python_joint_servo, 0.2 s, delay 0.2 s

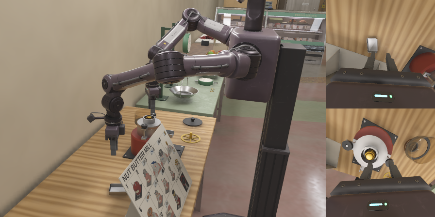R joints 112 9 -129 91 -54 20 -37, 494 -40 228, 0 0 -100, 49 -87 0, 46. L joints 95 45 -118 78 -66 8 -41, 542 318 173, 0 0 -100, 25 -97 0, 30. Torso joints 818. Base. Camera 98 1282 780, 23 -90 -37, -97 -26 3
right.servo_j([1.952, 0.150, -2.246, 1.595, -0.950, 0.357, -0.654])
right.gripper.move(0.046)
left.servo_j([1.661, 0.788, -2.064, 1.369, -1.157, 0.145, -0.719])
left.gripper.move(0.030)
torso.move(0.818)
base.move(0.000, 0.000, 0.000)

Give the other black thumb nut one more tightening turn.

right.servo_j([1.902, 0.255, -2.233, 1.626, -0.979, 0.281, -1.540])
left.servo_j([1.660, 0.788, -2.065, 1.368, -1.157, 0.146, -0.720])
